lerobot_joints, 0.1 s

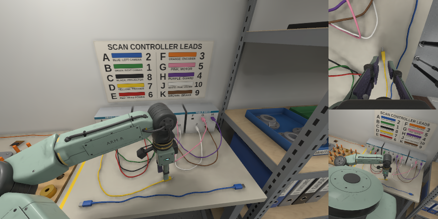R joints -62 101 69 133 -112 -95 7, 550 -45 46, 1 -4 -100, -99 -16 0, 24. Torso joints 597. Base. Camera 246 -10 490, 86 -10 -49, -11 -99 0
{"j1.pos": -62.5, "j2.pos": 101.0, "j3.pos": 69.5, "j4.pos": 132.9, "j5.pos": -112.2, "j6.pos": -94.8, "j7.pos": 7.2, "grip.pos": 20, "t1.pos": 597.1, "forward.pos": 0.0, "left.pos": 0.0, "turn_left.pos": 0.0}

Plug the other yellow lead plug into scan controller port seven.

{"j1.pos": -62.8, "j2.pos": 100.6, "j3.pos": 72.0, "j4.pos": 134.3, "j5.pos": -110.1, "j6.pos": -93.0, "j7.pos": 2.1, "grip.pos": 20, "t1.pos": 597.2, "forward.pos": -0.1, "left.pos": 0.0, "turn_left.pos": 0.0}
